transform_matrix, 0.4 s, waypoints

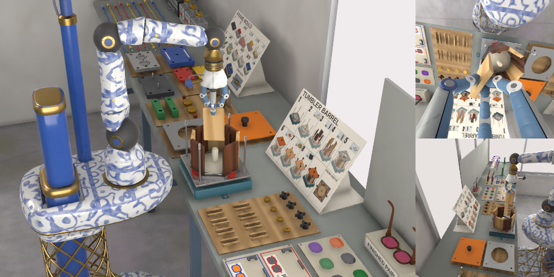R 365 -47 344, 0 -1 -100, 38 92 -1, 7, tips 0 -18 147, 7 5 144, -7 5 144. Base. Camera -224 -1748 1349, 27 80 -53, 95 -32 0
matrix: -0.925 0.381 0.004 0.365 0.380 0.925 -0.008 -0.047 -0.007 -0.006 -1.000 0.344; gripper: 0.007; thumb: 0.000 -0.018 0.147; index: 0.007 0.005 0.144; middle: -0.007 0.005 0.144
base: 0.000 0.000 0.000

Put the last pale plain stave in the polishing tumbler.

matrix: -0.923 0.383 -0.034 0.368 0.384 0.923 -0.034 -0.039 0.018 -0.045 -0.999 0.235; gripper: 0.000; thumb: 0.000 -0.001 0.138; index: 0.006 -0.006 0.141; middle: -0.004 -0.006 0.140
